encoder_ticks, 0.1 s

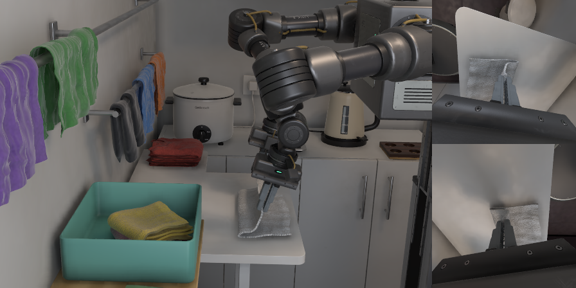R joints 89 -3 -116 117 -69 -29 118, 401 -6 79, 28 10 -96, -96 0 -28, 4. L joints 87 36 -118 134 -65 -39 91, 402 221 79, 28 -9 -96, 96 0 28, 5. Torso joints 843. Base. Camera 497 1540 645, 2 -95 -30, -100 -2 1
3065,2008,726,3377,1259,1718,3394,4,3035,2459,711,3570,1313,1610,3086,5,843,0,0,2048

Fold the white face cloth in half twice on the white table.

3039,1975,694,3397,1239,1657,3455,0,2993,2453,690,3593,1314,1521,3102,0,844,0,0,2048
